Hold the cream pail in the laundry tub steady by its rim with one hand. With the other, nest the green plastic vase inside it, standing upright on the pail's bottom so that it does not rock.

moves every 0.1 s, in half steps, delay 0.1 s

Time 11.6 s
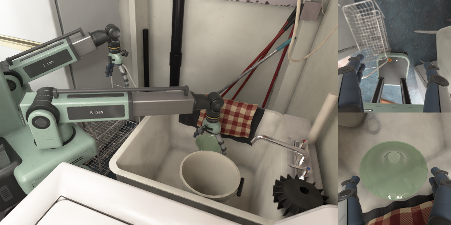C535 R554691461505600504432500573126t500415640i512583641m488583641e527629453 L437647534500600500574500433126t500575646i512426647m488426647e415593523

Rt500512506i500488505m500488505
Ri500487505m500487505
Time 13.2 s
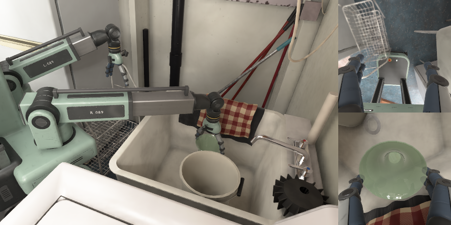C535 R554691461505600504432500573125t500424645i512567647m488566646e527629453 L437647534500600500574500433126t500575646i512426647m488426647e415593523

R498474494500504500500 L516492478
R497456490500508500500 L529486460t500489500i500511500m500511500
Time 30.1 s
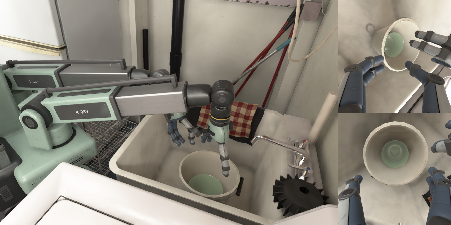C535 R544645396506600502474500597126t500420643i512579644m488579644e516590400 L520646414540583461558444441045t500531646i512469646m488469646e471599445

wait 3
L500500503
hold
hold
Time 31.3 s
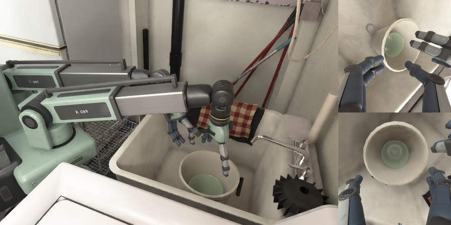C535 R544645396506600502474500597126t500420643i512579644m488579644e516590400 L520647415540583461558444441045t500531646i512469646m488469646e471600445

hold
hold
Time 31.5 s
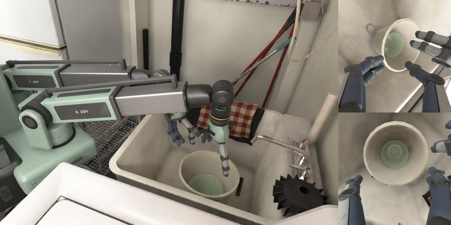C535 R544645396506600502474500597126t500420643i512579644m488579644e516590400 L520647415540583461558444441045t500531646i512469646m488469646e471600445

done
